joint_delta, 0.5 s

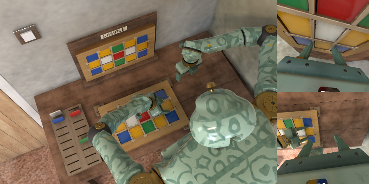R joints 91 51 -100 118 -126 96 38, 395 -216 225, 0 1 -100, 0 -100 -1, 72. L joints 69 9 -113 76 108 -32 142, 379 -95 42, -10 -61 -79, 99 -17 0, 64. Torso joints 438. Base. Camera -21 288 1384, 36 -21 -91, -55 -84 -2

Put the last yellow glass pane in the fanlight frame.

L524507494527496494525499 B500500500
